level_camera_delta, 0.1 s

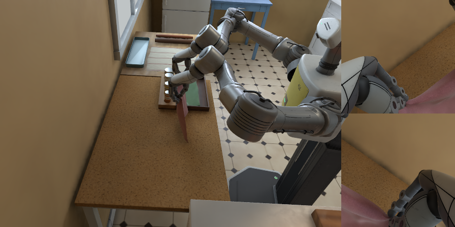R 75 626 1018, 0 100 1, -100 0 8, 0, tips 16 37 133, 25 50 134, 7 50 135, -11 51 131. L 60 626 842, 0 100 1, 100 0 -8, 0, tips 18 -49 132, 26 -54 136, 4 -48 134, -11 -50 131. Base. Camera 871, 3 65 76, 100 -5 0

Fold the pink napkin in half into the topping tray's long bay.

R508474531499498499500t503526489i495484493m499493496 L509473530499499499500t502479489i494520491m502506496r500499500 B500500500
